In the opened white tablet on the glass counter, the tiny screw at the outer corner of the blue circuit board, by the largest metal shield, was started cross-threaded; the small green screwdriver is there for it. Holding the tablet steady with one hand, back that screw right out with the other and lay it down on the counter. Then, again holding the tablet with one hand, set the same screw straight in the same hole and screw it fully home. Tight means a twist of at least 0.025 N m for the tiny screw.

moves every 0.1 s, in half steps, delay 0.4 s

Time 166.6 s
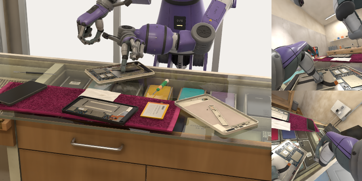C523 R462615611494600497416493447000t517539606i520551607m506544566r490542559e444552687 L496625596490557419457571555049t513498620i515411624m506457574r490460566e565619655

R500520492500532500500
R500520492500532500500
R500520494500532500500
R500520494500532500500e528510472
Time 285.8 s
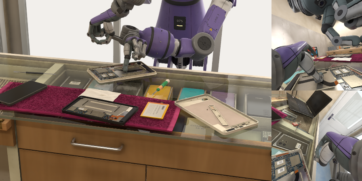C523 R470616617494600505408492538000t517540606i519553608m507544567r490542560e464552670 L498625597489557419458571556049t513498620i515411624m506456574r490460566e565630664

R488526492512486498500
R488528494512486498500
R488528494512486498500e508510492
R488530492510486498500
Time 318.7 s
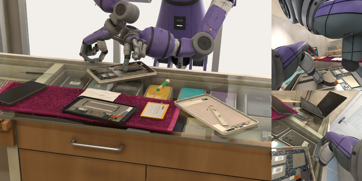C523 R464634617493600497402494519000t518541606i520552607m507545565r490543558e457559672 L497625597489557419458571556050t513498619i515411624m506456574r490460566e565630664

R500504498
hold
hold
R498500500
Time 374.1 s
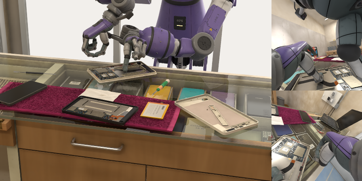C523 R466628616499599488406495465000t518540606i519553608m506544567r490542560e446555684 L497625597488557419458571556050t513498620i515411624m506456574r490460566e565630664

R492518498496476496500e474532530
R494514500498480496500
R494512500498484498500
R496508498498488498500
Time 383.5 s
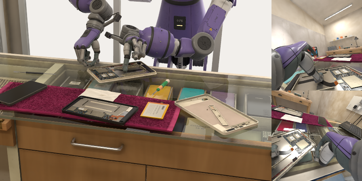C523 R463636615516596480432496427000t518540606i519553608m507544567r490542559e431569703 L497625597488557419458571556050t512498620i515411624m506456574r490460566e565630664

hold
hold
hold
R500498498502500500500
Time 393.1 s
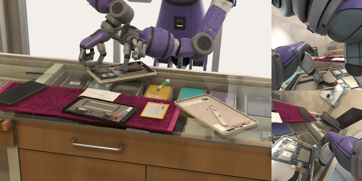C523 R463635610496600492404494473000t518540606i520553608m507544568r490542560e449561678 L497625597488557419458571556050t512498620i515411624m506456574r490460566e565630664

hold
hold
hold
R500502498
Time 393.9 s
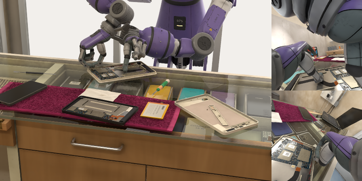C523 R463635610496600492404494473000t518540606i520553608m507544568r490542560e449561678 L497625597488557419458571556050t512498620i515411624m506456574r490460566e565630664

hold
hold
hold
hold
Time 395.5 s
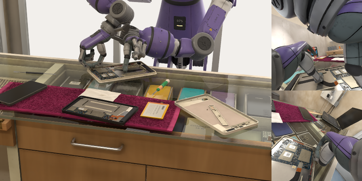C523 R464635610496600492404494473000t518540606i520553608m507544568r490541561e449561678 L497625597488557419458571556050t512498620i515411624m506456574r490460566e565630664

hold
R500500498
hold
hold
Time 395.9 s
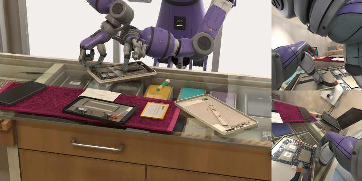C523 R464635610496600492404494473000t518540606i520553608m507544568r490541561e449561678 L497625597488557419458571556050t512498620i515411624m506456574r490460566e565630664

R500500498
hold
hold
R500500498
hold
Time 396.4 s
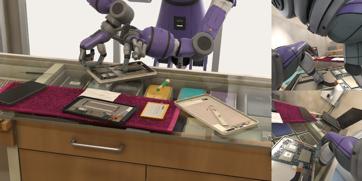C523 R464635609496600492404494473000t518540606i520553608m507544568r490541561e449561678 L497625597488557419458571556050t512498620i515411624m506456574r490460566e565630664

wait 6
R500500498
R500498498
R500496500
hold
R498498502
R496498506
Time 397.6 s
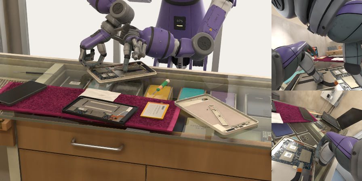C523 R464635609496600492404494473000t518540606i520553608m507544568r490541561e450561678 L497625597488557419458571556050t512498620i515411624m506456574r490460566e565630664

R496498508
R496500508
R496500506
R496500504
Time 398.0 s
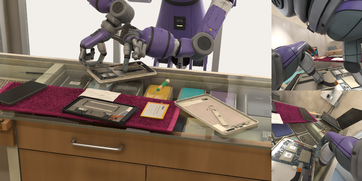C523 R464634609496600492404494473000t518540606i520553608m507544568r490541561e449561678 L497625597488557419458571556050t512498620i515411624m506456574r490460566e565630664

hold
hold
hold
hold
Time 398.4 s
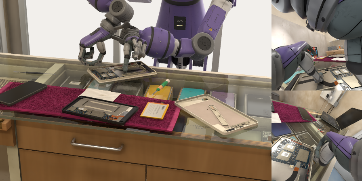C523 R463634611496600492404494473000t518540606i520553608m507544568r490541561e448561679 L497625597488557419458571556050t512498620i515411624m506456574r490460566e565630664

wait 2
R500500500
R502496500
R504492500500498500500
R504488502502496500500
R504484504502494500500
R506482506502494500500
R508480506502492502500
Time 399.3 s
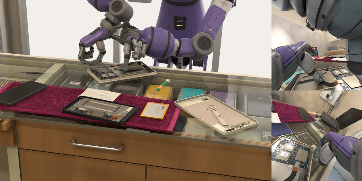C523 R463634612496600492404494473000t518540606i520553608m507544568r490541561e448560680 L497625597488557419458571556050t512498620i515411624m506456574r490460566e565630664

R508478506502492502500
R508476506502492502500
R510476506504492500500e502480506
R510474506504492500500
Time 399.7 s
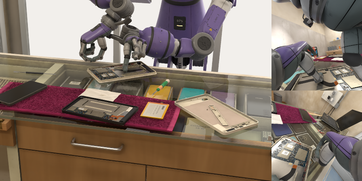C523 R464630613496600493405494470000t518540606i520553608m507544568r490541561e447559681 L497625597488557419458571556050t512498620i515411624m506456574r490460566e565630664

R510474506504492502500
R508476506502492502500
R510476504502492500500
R508478506502492500500
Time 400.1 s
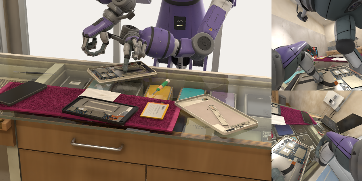C523 R466625614495600494407494464000t518540606i520553608m507544568r490541561e447556682 L497625597488557419458571556050t512498620i515411624m506456574r490460566e565630664

R508480506502494502500
R506484504502496502500
R506488502502496500500
R504492500502496500500
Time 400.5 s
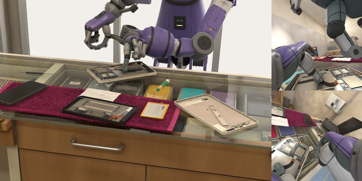C523 R468620616495600495409494458000t518540606i520553608m507544568r490541561e447553684 L497625597488557419458571556050t512499620i515411624m506456574r490460566e565630664

R502494500
hold
hold
hold
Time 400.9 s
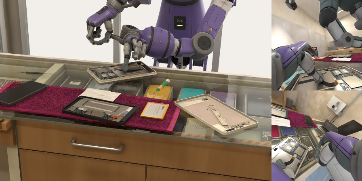C523 R470616617494600497411493455000t518540606i520553608m507544568r490541561e446551685 L497625597488557419458571556050t512499620i515411624m506456574r490460566e565630664

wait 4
R498500500500502500500
R500500500500506500500
R500500500500514500500
R500502498500520500500
R500502498500524500500
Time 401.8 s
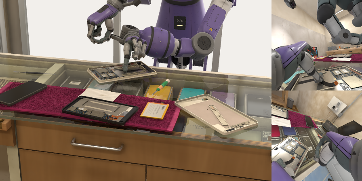C523 R470615617494600497411493454000t518540606i520553608m507544568r490541561e447551685 L497625597488557419458571556050t512499620i515411624m506456574r490460566e565630664

R500504500500528500500e522496480
R500502500500532500500
R500502498500534500500
R500502498502536500500
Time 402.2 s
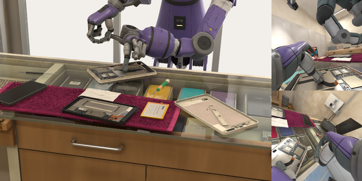C523 R470615617494600497408493462000t518540606i520553608m507544568r490541561e448551684 L497625597488557419458571556050t512499620i515411624m506456574r490460566e565630664

R500504500502538500500
R500502500500538500500
R500502498500536502500
R500502498500534502500
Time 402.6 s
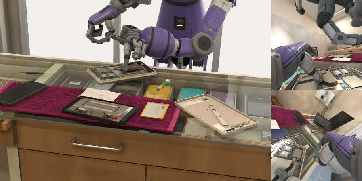C523 R470615617494600498402493484000t518540606i520553608m507544568r490541561e452551679 L497625597488557419458571556050t512498620i515411624m506456574r490460566e565630664

R500502498500532500500e522500484
R500502500500526500500e522494486
R500500500500522500500e522490488
R500502500500516500500
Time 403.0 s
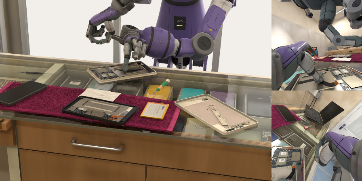C523 R470616617493600501401493510000t518540606i520553608m507544568r490541561e457553674 L497625597488557419458571556050t512498620i515411624m506456574r490460566e565630664

R500502498500510500500
hold
hold
hold
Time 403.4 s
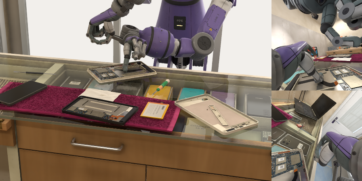C523 R470616618493600502405493530000t518540606i520553608m507544568r490541561e461552671 L497625597488557419458571556050t512498620i515411624m506456574r490460566e565630664

hold
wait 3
R498498498500498500500
R498496498500496500500
R500496500500494500500
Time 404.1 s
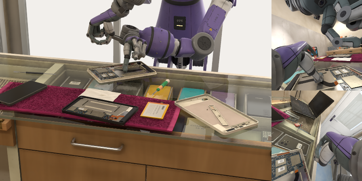C523 R470616617493600502406493534000t518540606i520553608m507544568r490541561e462552671 L497625597488557419458571556050t512498620i515411624m506456574r490460566e565630664

R500496500500492500500
hold
hold
hold
hold
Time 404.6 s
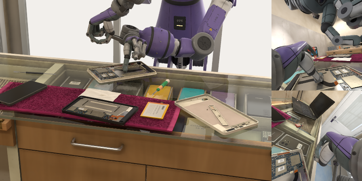C523 R470615617493600502405493531000t518540606i520553608m507544568r490541561e462552671 L497625597488557419458571556050t512498620i515411624m506456574r490460566e565630664

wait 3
R500500498502498498500
R500498498506494496500
R500496498510490494500
R498496498514486492500
R498494498518482490500e502494502
R500492498518478490500
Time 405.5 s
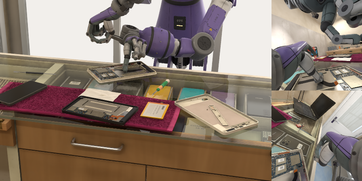C523 R470615617494600502405493529000t518540606i520553608m507544568r490541561e462551672 L497625597488557419458571556050t512498620i515411624m506456574r490460566e565630664

R500490498520478490500
R500492498520478490500
R500494498518480492500
R500494498516482494500
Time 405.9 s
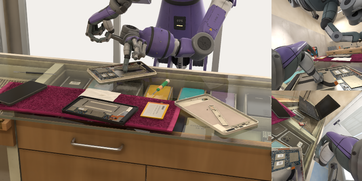C523 R470614618499599512402496519000t518540606i520553608m507544568r490541561e462551672 L497625597488557419458571556050t512498620i515411624m506456574r490460566e565630664

R500496498514486496500
R500498498508490498500
hold
hold
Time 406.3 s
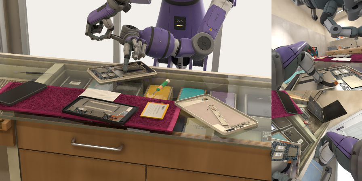C523 R470612618502597525400502504000t518540606i520553608m507544568r490541561e462551671 L497625597488557419458571556050t512498620i515411624m506456574r490460566e565630664

hold
hold
R500500500502500500500
hold
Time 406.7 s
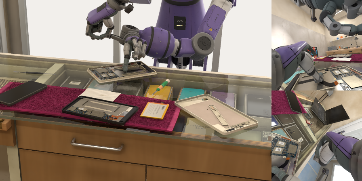C523 R471611618502595532400504496000t518540606i520553608m507544568r490541561e463551671 L497625597488557419458571556050t512498620i515411624m506456574r490460566e565630664

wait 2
R498504498498500500500
R498508498496498500500
R496512496496498500500
R494514494494496502500
R494520494490494502500
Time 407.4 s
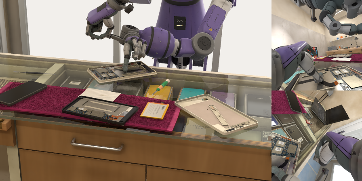C523 R471611618502595532400504496000t518540606i520553608m507544568r490541561e463551671 L497625597488557419458571556050t512498620i515411624m506456574r490460566e565630664

R492524494488494502500
R492528492488492502500
R490530492486492502500e486500510
R490530492484492502500e484500512
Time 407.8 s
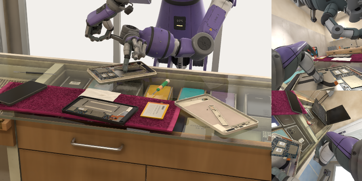C523 R470613617501596529400503494000t518540606i520553608m507544568r490541561e462551671 L497625597488557419458571556050t512498620i515411624m506456574r490460566e565630664

R490530492484492502500
R490534490484490502500
R490532490484490500500
R490530492484490500500
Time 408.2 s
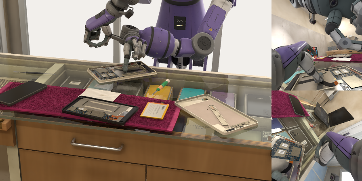C523 R468619616498598520401500489000t518540606i520553608m507544568r490541561e459552673 L497625597488557419458571556050t512499620i515411624m506456574r490460566e565630664

R490530492486490500500
R490528492486492500500
R492526492488492500500
R492522494490494500500
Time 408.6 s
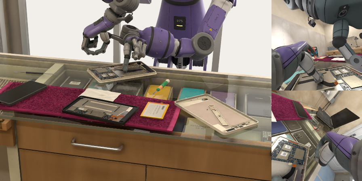C523 R466625614496600509402498482000t518540606i520553608m507544568r490541561e455554675 L497625597488557419458571556050t512498620i515411624m506456574r490460566e565630664

R494518496492494500500
R496512496494496500500e486520506
R498508496496498500500e488522504
R498508496e496512500
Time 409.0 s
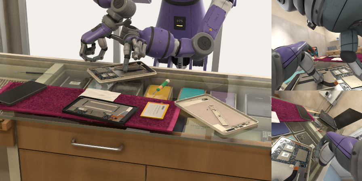C523 R464631612496600499403495476000t518540606i520553608m507544568r490541561e451557677 L497625597488557419458571556050t512498620i515411624m506456574r490460566e565630664

R500510496
R502506494
R502506496
R500504498
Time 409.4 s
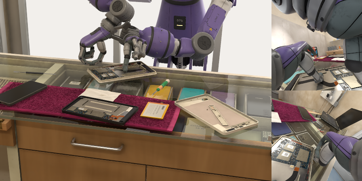C523 R463634611496600494404494474000t518540606i520553608m507544568r490541561e449561678 L497625597488557419458571556050t512499620i515411624m506456574r490460566e565630664

hold
hold
hold
hold
